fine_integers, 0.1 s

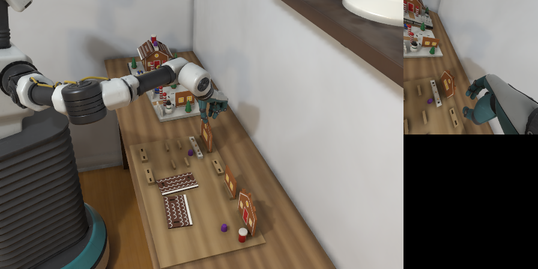R 504 -533 215, 1 -1 -100, 97 22 1, 24, tips 15 27 124, 24 66 126, 7 66 126, -10 40 66, -22 39 59. Base. Camera -250 -1302 955, 55 58 -60, 74 -67 3
50394,-53317,21471,19519,24479,-11,2418,1503,2680,12406,2411,6586,12552,659,6610,12586,-978,4008,6563,-2152,3948,5941,0,0,0

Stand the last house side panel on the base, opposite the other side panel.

50337,-53311,21497,19523,24482,-25,2407,1506,2677,12402,2409,6591,12551,656,6616,12583,-985,4031,6541,-2132,3950,5949,-805,761,-654
